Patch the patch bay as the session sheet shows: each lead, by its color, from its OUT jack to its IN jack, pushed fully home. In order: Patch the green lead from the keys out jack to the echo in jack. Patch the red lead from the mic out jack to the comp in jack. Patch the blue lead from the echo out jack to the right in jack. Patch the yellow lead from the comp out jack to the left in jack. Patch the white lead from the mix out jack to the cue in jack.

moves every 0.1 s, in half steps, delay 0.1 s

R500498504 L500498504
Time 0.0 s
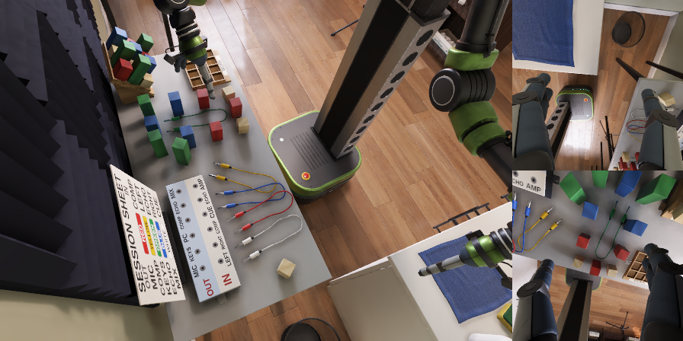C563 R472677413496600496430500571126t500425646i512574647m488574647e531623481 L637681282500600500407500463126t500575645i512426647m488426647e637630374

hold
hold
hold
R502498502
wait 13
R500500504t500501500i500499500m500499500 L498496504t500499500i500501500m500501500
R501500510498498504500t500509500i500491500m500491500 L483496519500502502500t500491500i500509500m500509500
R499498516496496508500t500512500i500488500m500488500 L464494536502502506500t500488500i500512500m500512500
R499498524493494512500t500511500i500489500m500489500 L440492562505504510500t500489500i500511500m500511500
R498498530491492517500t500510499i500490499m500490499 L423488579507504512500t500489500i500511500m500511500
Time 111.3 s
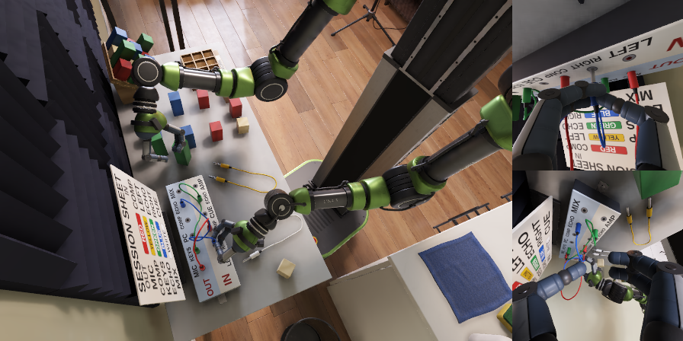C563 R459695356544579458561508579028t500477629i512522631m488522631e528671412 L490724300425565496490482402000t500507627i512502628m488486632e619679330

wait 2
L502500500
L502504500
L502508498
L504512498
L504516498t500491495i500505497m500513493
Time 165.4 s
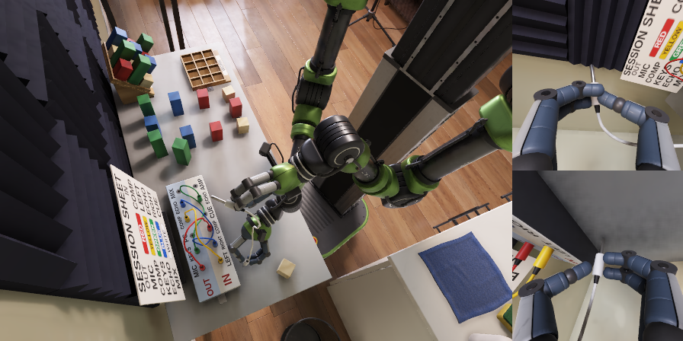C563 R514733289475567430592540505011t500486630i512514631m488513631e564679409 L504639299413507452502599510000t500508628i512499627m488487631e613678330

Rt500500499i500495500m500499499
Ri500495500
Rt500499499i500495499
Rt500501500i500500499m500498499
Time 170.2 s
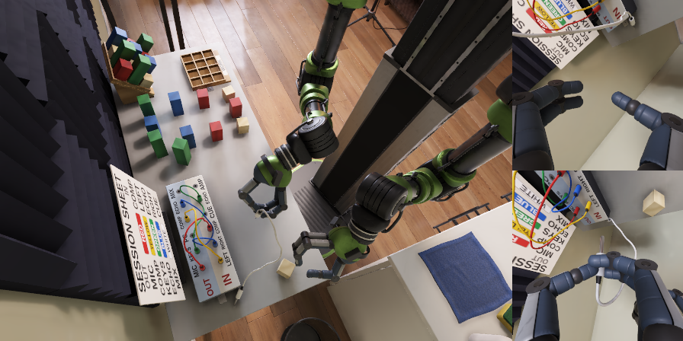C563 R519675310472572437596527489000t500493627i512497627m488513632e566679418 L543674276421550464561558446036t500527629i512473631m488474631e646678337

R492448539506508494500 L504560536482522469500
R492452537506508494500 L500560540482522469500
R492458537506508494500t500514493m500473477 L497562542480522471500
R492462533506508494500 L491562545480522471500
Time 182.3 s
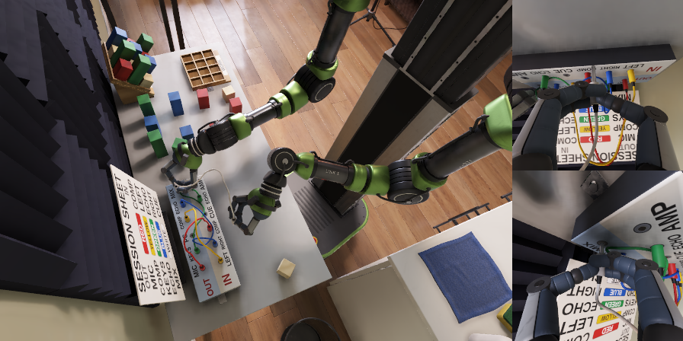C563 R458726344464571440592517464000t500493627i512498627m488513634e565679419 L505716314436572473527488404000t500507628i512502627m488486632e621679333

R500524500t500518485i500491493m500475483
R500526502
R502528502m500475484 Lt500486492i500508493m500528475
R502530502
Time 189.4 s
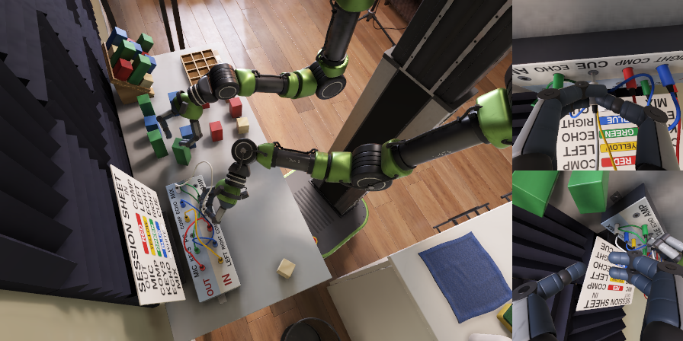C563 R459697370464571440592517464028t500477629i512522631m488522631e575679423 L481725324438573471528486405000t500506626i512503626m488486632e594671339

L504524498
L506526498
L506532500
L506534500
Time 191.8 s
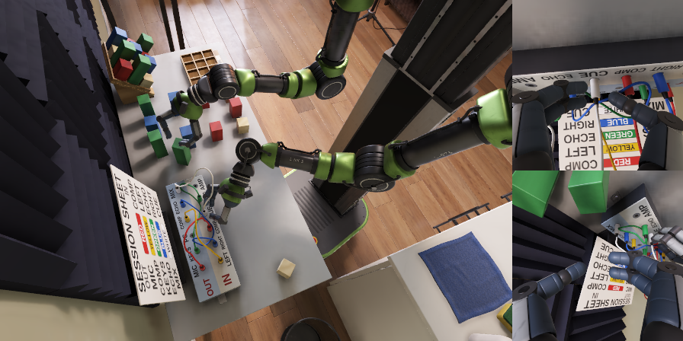C563 R458697370464572440592516464028t500477629i512522631m488522631e575679423 L486725326438573471527486405027t500523629i512479631m488478630e597673339

L589442541t500501500i500499500
L593440543
L588436539500498500500t500501500
L572432530
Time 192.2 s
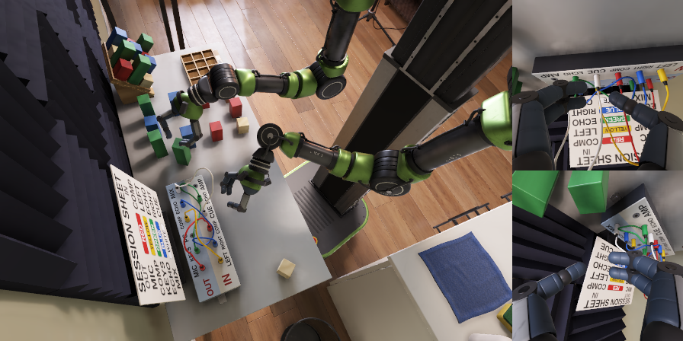C563 R459697370464571440592516464028t500477629i512522631m488522631e575679423 L502714334438573471527486405028t500524629i512478631m488478630e613677338

L553430521
L535438512500498498500
L522448507
L514468503
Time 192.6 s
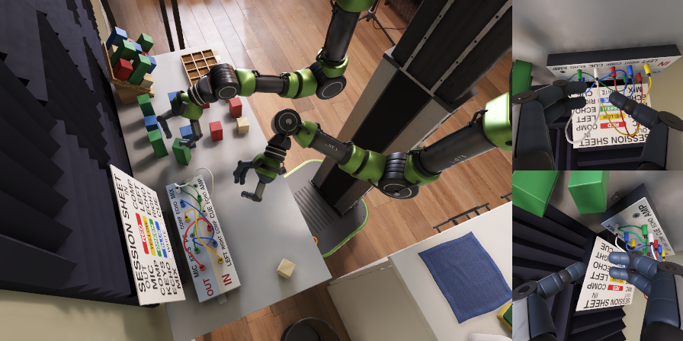C563 R459697370464571440592516464028t500477629i512522631m488522631e575679423 L509704336439574471528486405028t500524629i512478631m488478630e617678337

hold
hold
hold
hold
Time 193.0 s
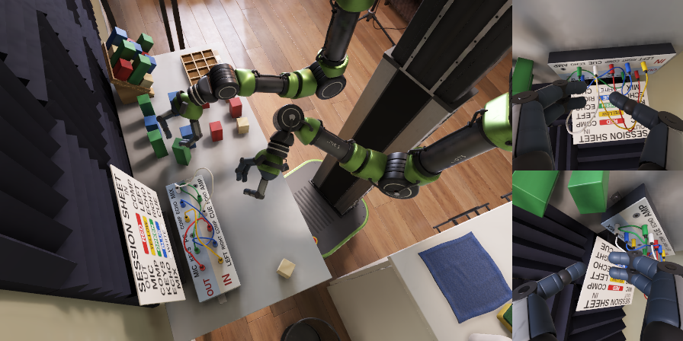C563 R459697370464572440592516464028t500477629i512522631m488522631e575679423 L510702337439574471528486405028t500524629i512478631m488478630e617678337

hold
hold
hold
hold
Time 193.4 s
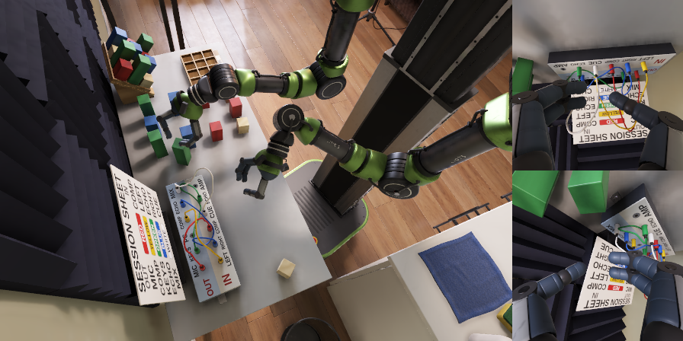C563 R459697370464572440592516464028t500477629i512522631m488522631e575679423 L510702337439574471528486405028t500524629i512478631m488478630e617678337

hold
hold
hold
hold
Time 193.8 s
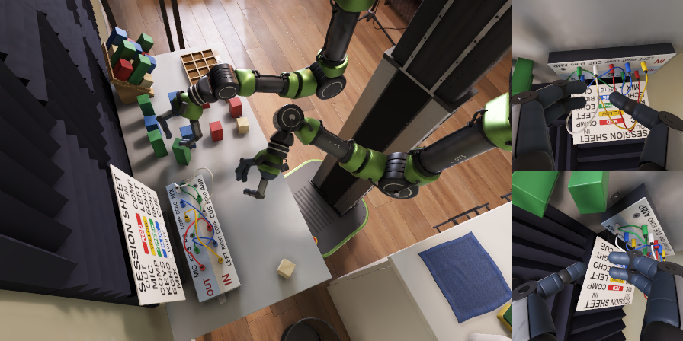C563 R459697370464572440592516464028t500477629i512522631m488522631e575679423 L510702337439574471528486405028t500524629i512478631m488478630e617678337

done
